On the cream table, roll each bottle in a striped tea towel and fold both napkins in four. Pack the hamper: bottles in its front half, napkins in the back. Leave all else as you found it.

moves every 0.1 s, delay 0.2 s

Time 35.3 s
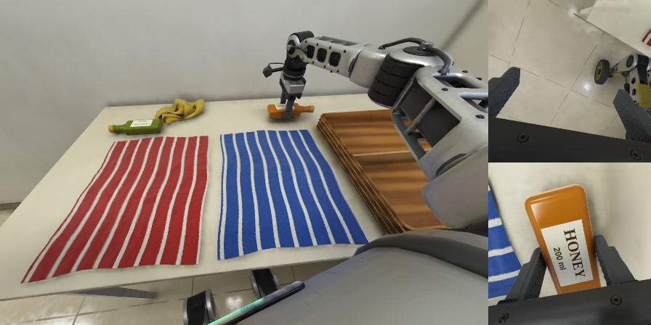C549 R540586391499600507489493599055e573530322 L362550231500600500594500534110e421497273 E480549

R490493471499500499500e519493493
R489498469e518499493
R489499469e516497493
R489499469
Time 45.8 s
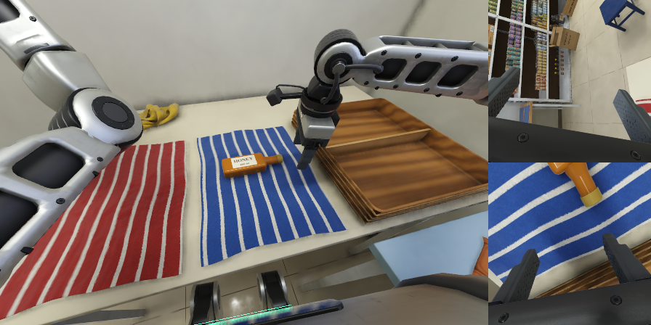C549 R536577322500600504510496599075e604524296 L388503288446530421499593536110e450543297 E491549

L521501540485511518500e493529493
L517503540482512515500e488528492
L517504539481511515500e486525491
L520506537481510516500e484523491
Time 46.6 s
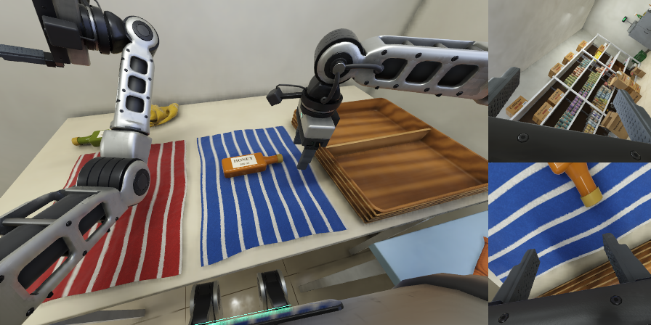C549 R536577322500600504509496599075e604523296 L410506323427457446449586499110e441566290 E491549

L553497514489501531500e482506494
L571486500497498540500e481498498
L586484487504496546500e480490502
L591494479510494549500e480485504
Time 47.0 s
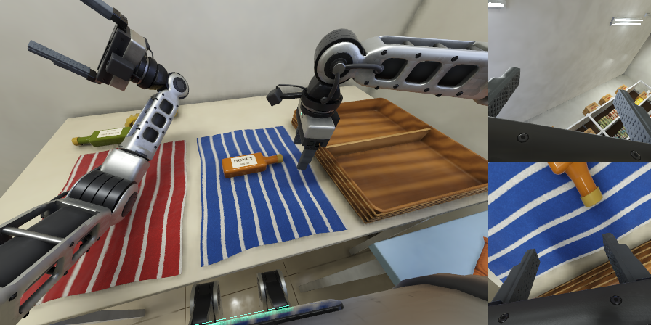C549 R536577322500600504510496599075e604523296 L430508333451421463419557486110e434569287 E491549

L585506475515492548500
L572514476518490544500
L558516479521488539500
L545518484524487534500e486473506
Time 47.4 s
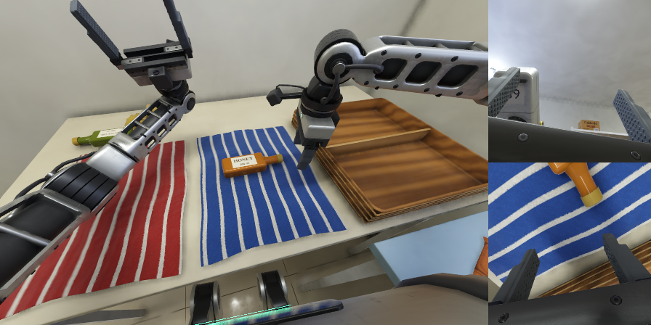C549 R536577322500600504510496599075e604523296 L467508324517416448402493480110e425562289 E491549

L535520490525487531500e488474505
L528523496525487530500e489474504
L520526503525487528500e489473503
L512528509524487527500e489474502
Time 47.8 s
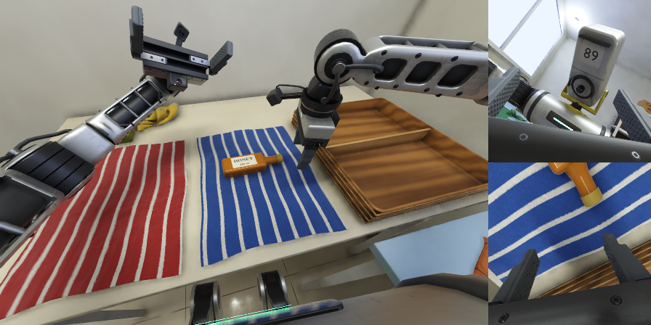C549 R536577322500600504510496599075e604523296 L486517318562458433422459453110e420551291 E491549

L505528516524486526500e489477500
L499527520524487524500e491478500
L492525524523488523500e491477499
L486522527521488523500e491477498
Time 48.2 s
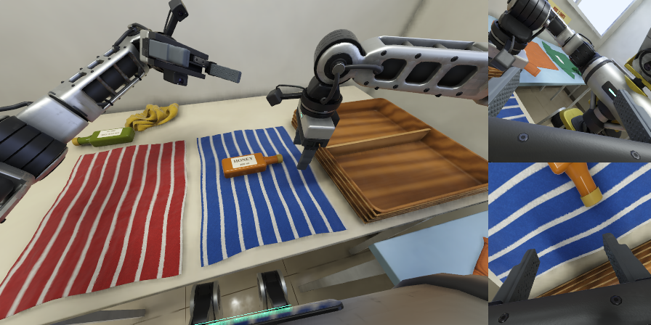C549 R536577322500600504510496599075e604524296 L490529323581511443452456424110e416540292 E491549

L481518529521488522500e491478497
L478515529520489521500e492480497
L476514528517490521500e494481497
L477514525514491521500e497484498
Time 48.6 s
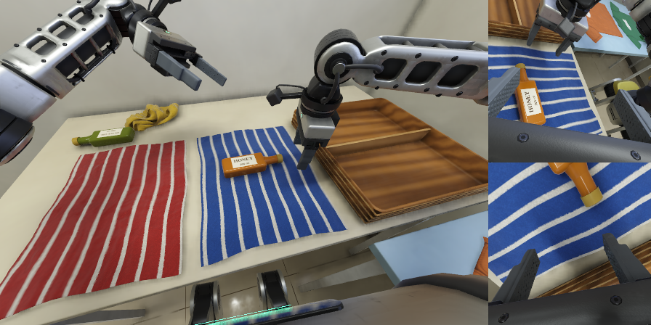C549 R536577322500600504510496599075e604523296 L483538335578553468480473406110e412531291 E491549

L479515522512492521500e500486500
L483518518508493521500e503490500
L487523514505493522500e507492503
L491527510502492523500e511494505
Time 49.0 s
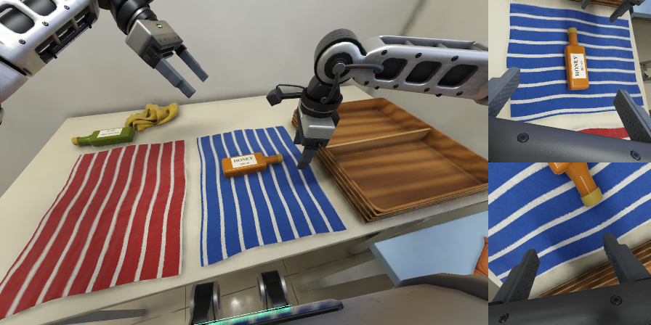C549 R536577322500600504510496599075e604524296 L473545346559580491499489401110e412525290 E491549

L494528505500493522500
L496527502499493520500
L497524501499494518500
L497521500500495516500
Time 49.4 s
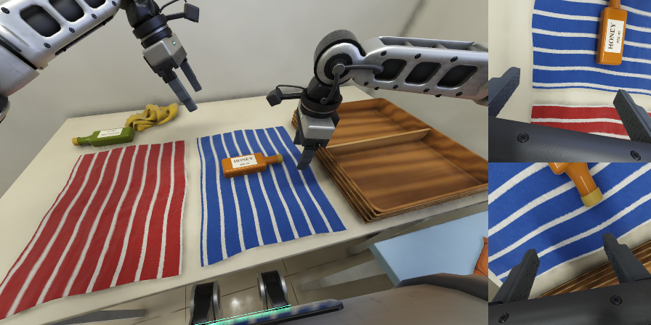C549 R536577322500600504510496599075e604523296 L470557350530595498513494401110e417523292 E491549

L497517500501496513500
L498513500501497511500
L498509500500497508500
L499506500500498506500
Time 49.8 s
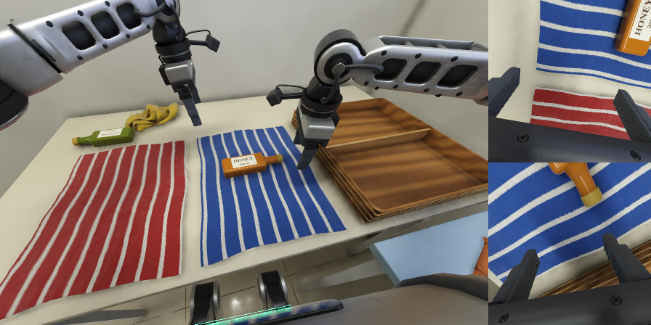C549 R536577322500600504510496599075e604523296 L468565350508600499521498402110e421522294 E491549

L499503500
L500501500500500501500
hold
hold
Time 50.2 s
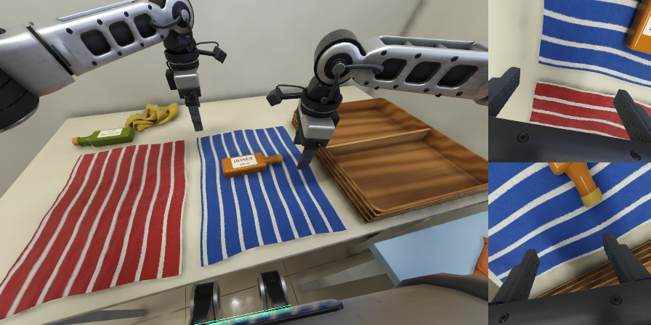C549 R536577322500600504509496599075e604523296 L468567350500600500524500403110e423522294 E491549

R499500504500499500497 L500502500500500500496
R498501509500498500494 L501505501500500500487
R498502515499497500500 L501508503
R497502521499496500493 L502510504500500500487
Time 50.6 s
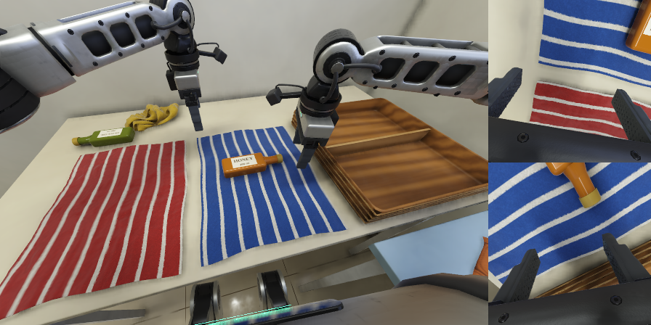C549 R536577324500600504508496600069e603524297 L468568350500600500524500403097e423523295 E491549

R496502527499494500500 L503513505
R495503530500493500494 L503515505501499500487
R495504532500493500500 L503516506
R495503532499493500494 L503515506500500500487
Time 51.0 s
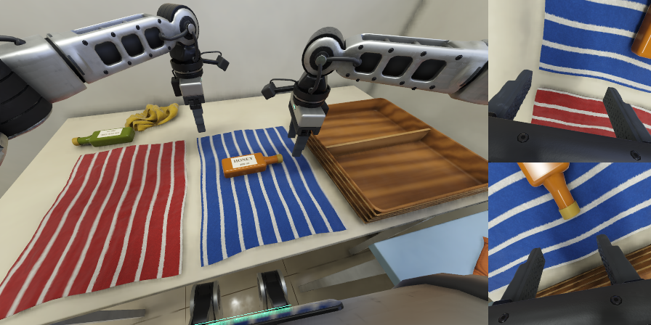C549 R534578335500600502500498600056e598524301 L469574352500600500524500403071e425525295 E491549

R495503532499493500500 L503516506
R495503532500493500494 L503516505500500500489
R494505531500494500500 L503515505
R494508530500494500495 L503515505500500500491
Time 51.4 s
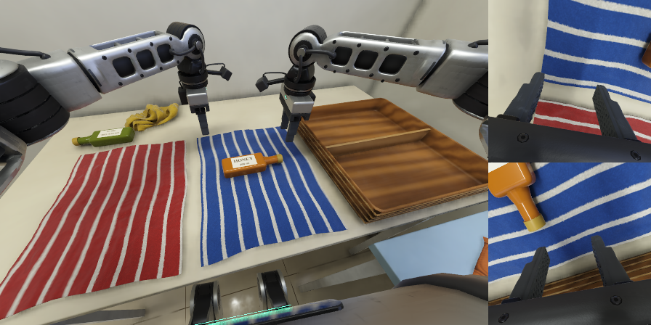C549 R532580349500600500489500599044e590526306 L470581355500600500524500403047e428529296 E491549

R494510530500494500500 L503516505
R493512529500495500496 L503516504501500500497
R493516527500495500500 L501516503
R494519524501496500500 L500516502
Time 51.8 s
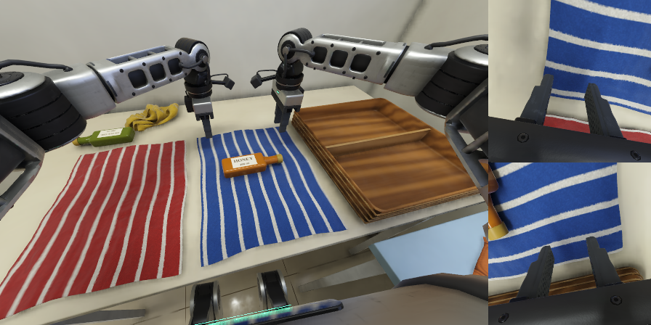C549 R529584362500600499480501598035e579528311 L472588357500600500524500403036e431532297 E491549

R497521516501498500500 L500515500
R499521508501499500500 L501512500
R500517502 L500508500
R500511500 L500506500
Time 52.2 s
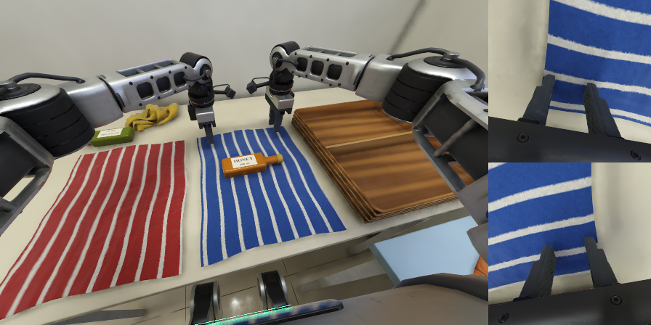C549 R527593370500600500476500597035e572533313 L472594357500600501524501403036e432535297 E491549

R500505500 L500503500
hold
R500500500
hold
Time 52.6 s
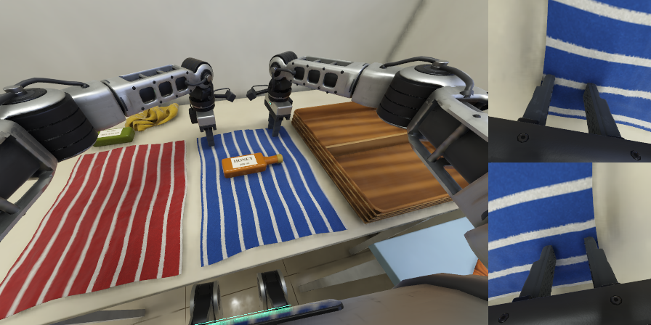C549 R527596370500600500476500597035e572534313 L472596357500600501524501403036e432536297 E491549

L500500500
R500502500 L500501500
R500503500
R500504500 L500502500
R500504500
R500504500 L500501500
R500504500 L500501500
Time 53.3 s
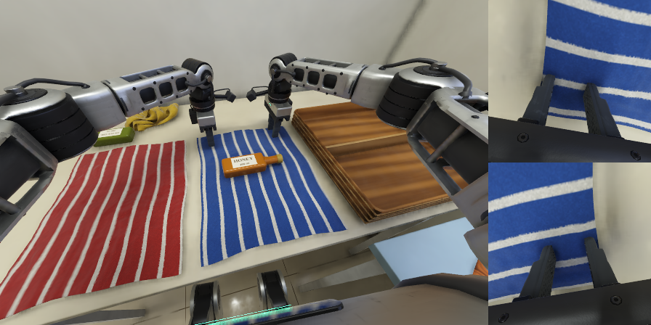C549 R527597370500600500476500597035e571535313 L472597357500600501524501403036e432536297 E491549

L500502500
R500505500 L500502501
L500502501
R500504500499500500495 L500501500500500500495
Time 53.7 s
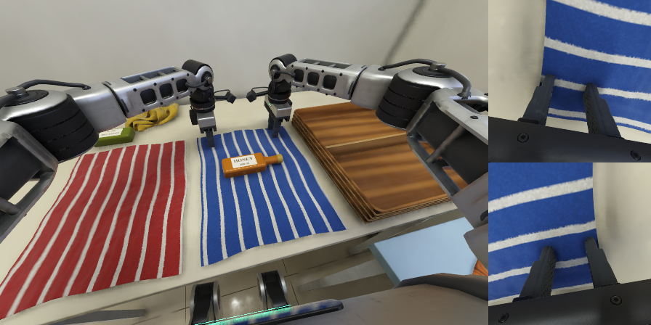C549 R527597370500600501476499597035e571535313 L472597357500600501524501403036e432537297 E491549

R500504499 L500501499
R500504497500500500496 L500502499499500500496
R501504497 L500503498
R501505497499500500495 L501503498500500500495
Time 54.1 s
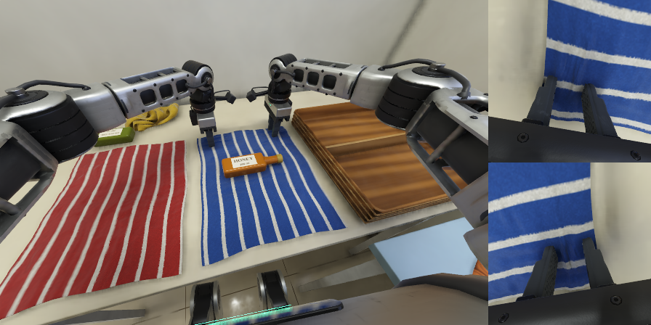C549 R527597370500600501476499597026e572535313 L472597357500600501524501403027e432537297 E491549

R501505497 L501503498
R501505497499500500495 L500503498500500500496
R502505497 L500503497
R502505497499500499496 L500503497499500500495
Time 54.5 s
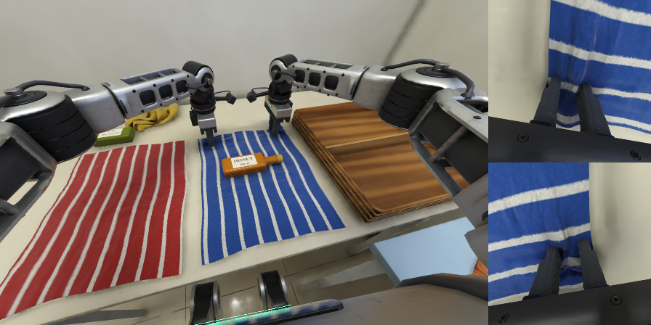C549 R527597369499600501476499597017e573535313 L472597356500600501524501403018e431537297 E491549

R502505496
R502505496499500500496 L500503498499500500497
R502506497 L500503497
R501506497499500500497 L500503497500500500497
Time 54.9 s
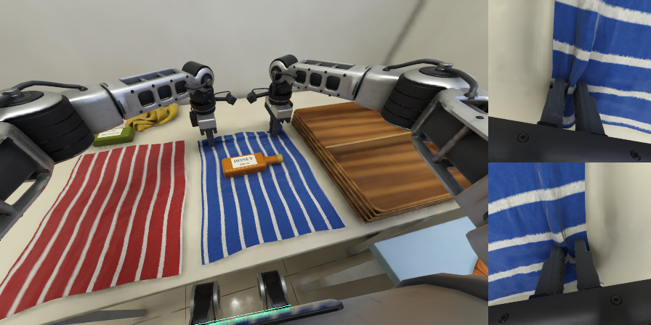C549 R528597368500600501476499597010e574535313 L473597355500600501524501403010e430537297 E491549

R501506496
R502506497 L500504498
R502506497 L501503497499500501495
R502506496
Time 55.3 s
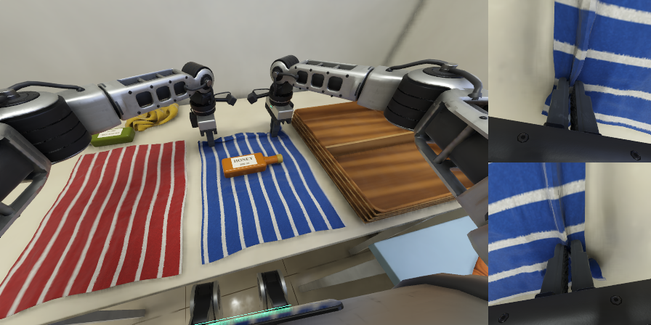C549 R528597367499600501476499597006e575535312 L473597354500600501524501403005e429537297 E491549

L500503499
L500503499
hold
hold
hold
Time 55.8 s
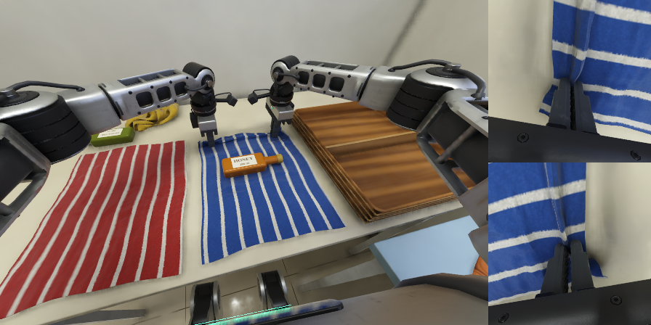C549 R528597366499600501476499597006e576535312 L473597354500600501524501403003e429537297 E491549

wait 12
R500501501500500500500
hold
R500501500500500500495
hold
hold
hold
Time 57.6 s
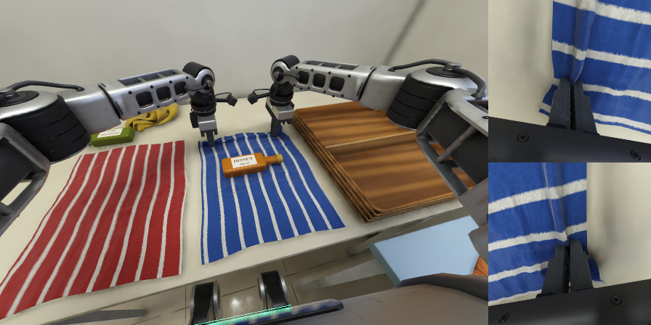C549 R528597366499600501476499597002e576535312 L473597354500600501524501403003e429537296 E491549

R500501500500500500508
hold
hold
R500501501500500500497
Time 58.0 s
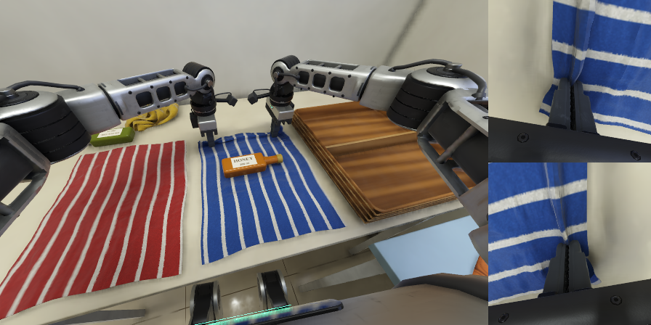C549 R528597366499600501476499597010e576535312 L473597354500600501524501403003e429537296 E491549

hold
hold
R500501500499500500506
hold
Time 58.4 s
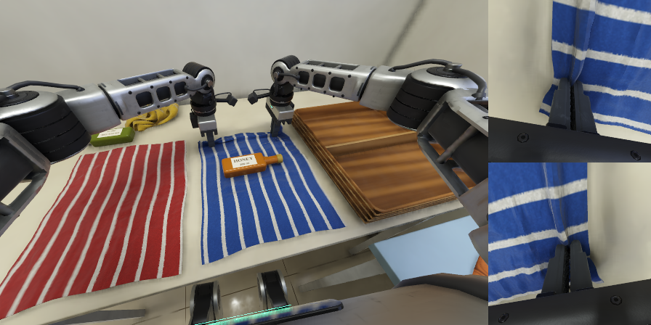C549 R528597366499600501476499597004e576535312 L473597354500600501524501403003e429537296 E491549

R500501500500500500500
R500501500500500500497
hold
R500501500500500500505
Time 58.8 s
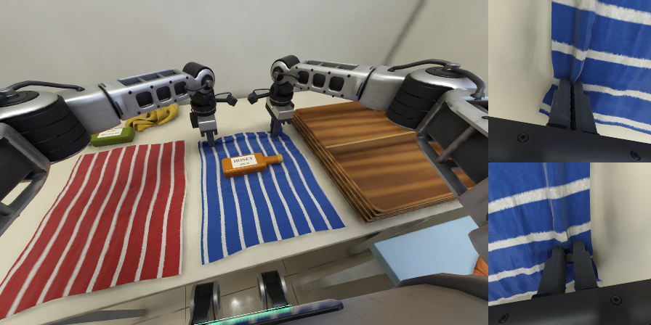C549 R528597366499600501476499597009e576535312 L473597354500600501524501403003e429537296 E491549

hold
hold
R500501501500500500495
hold
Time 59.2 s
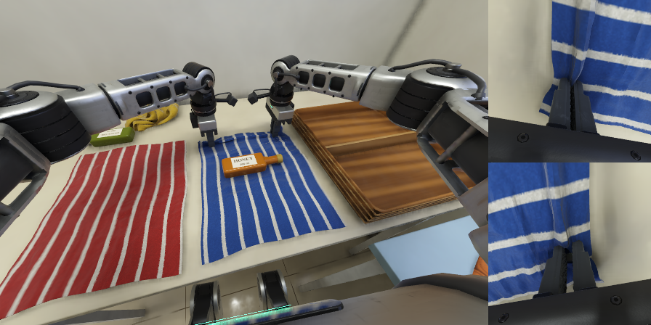C549 R528597366499600501476499597008e576535312 L473597354500600501524501403003e429537296 E491549

hold
R500501500
hold
hold
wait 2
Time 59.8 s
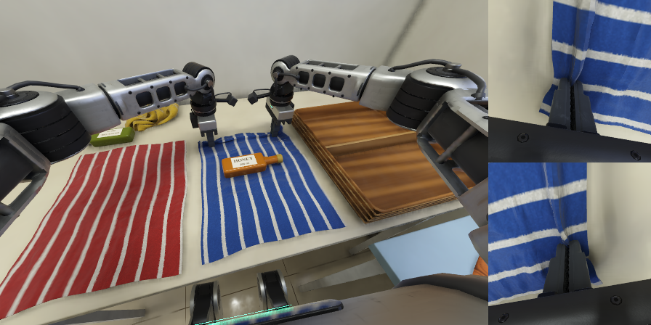C549 R528597366499600501476499597002e576535312 L473597354500600501524501403003e429537296 E491549

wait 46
R501501499 L500501498
R501501497499500499500 L500499497
R501496496 L500494497
R501491495 L501489496
R502486494499500500500 L502485493500500499500
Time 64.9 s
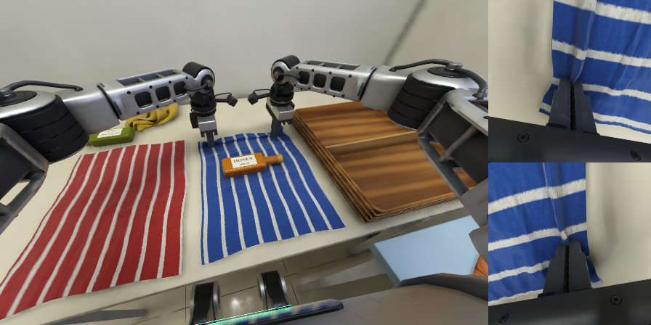C549 R528596365500600500476500597002e576534312 L473596352500600500524500403003e428536296 E491549

R502484492 L502484491499500499500
R503485491 L502485490
R503486489 L503486489
R503487488 L504487487
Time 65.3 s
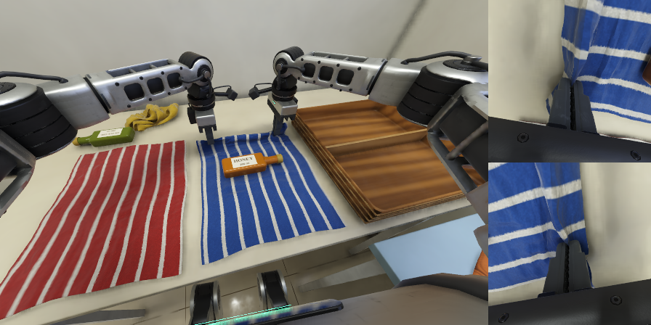C549 R529590362500600499476501597002e580531311 L474589349500600500524500403003e425533296 E491549

R503488487 L503488486
R503488487 L503488486
R503488487 L504488487
R503490489 L503490488
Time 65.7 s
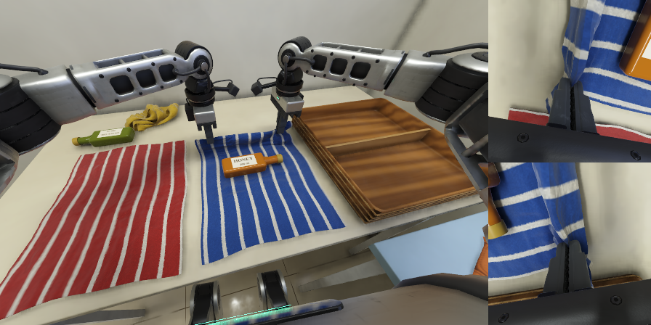C549 R530584356500600499476501597002e585529309 L475584343500600500524500403003e422530295 E491549

R503492490 L502492490
R502494493 L502494493
R501496496 L501496495
R500498498
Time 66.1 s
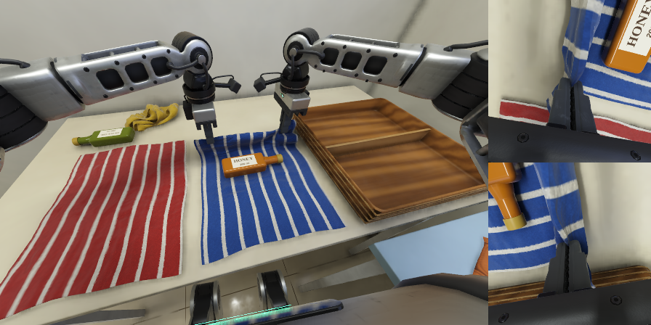C549 R532581352500600500476500597002e588527307 L477580339500600500524500403003e420528294 E491549

L500500499
hold
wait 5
B496500500
B485500500
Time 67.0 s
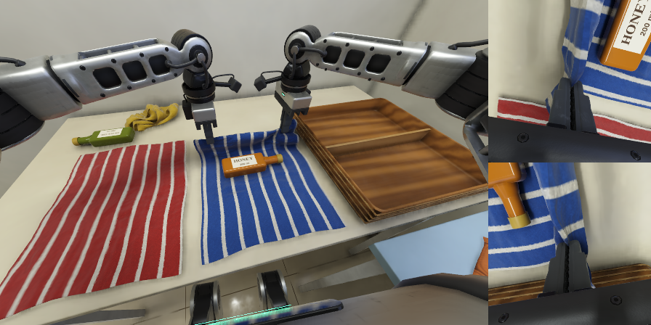C549 R532580351500600499476501597002e588527307 L477580338500600500524500403003e420528294 E491549

B470500500
B461500500
B464500500
B477500500
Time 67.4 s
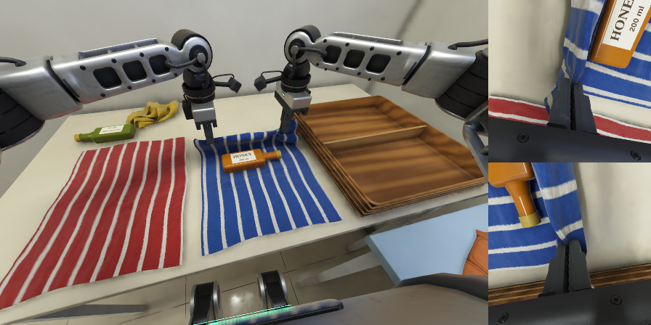C549 R532580351500600499476501597002e588527304 L477580338500600499524499403003e420528291 E491549

hold
hold
hold
hold
